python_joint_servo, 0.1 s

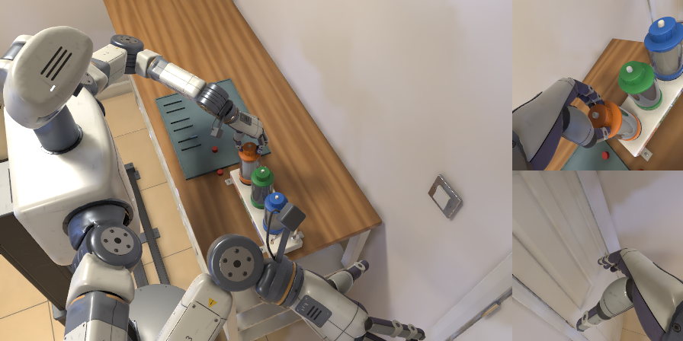R joints 56 109 -20 129 57 -81 131, 435 -503 666, 88 0 -48, 6 -99 12, 96, tips 15 -12 123, 21 106 124, 4 106 125, -13 107 122, -28 104 102. L joints 45 55 -65 118 40 -60 40, 498 177 189, -1 1 -100, -91 41 1, 34, tips 15 -22 124, 24 -71 126, 6 -71 125, -10 -41 57, -21 -41 51. Torso joints 898. Base. Camera 183 -637 1269, 23 54 -81, 93 -37 1
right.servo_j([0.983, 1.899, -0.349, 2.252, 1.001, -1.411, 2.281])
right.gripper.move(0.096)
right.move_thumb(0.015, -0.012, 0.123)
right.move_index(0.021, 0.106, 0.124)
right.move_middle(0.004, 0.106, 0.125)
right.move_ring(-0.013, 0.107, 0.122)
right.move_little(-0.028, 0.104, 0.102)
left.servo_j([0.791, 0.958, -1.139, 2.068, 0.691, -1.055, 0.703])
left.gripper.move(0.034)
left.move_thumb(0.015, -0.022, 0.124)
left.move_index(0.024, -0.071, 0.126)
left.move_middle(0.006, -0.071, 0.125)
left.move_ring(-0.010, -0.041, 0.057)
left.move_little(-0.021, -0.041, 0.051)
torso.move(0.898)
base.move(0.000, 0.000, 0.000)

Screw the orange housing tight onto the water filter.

right.servo_j([0.988, 1.903, -0.356, 2.252, 1.002, -1.406, 2.281])
left.servo_j([0.976, 1.020, -1.322, 1.958, 1.126, -0.803, 0.108])
left.gripper.move(0.019)
left.move_thumb(0.017, -0.049, 0.116)
left.move_index(0.022, -0.056, 0.122)
left.move_middle(0.005, -0.057, 0.121)
left.move_ring(-0.010, -0.043, 0.056)
left.move_little(-0.021, -0.042, 0.050)
